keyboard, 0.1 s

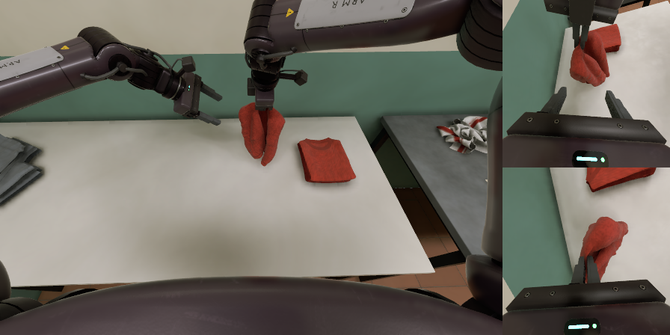R 36 377 506, 1 91 40, -1 40 -91, 4. L -105 370 478, 68 70 24, -1 33 -94, 75. Base. Head 0 54. Camera 637, 0 82 58, 100 0 0

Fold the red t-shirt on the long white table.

R> x3 L> d9 w5 l1
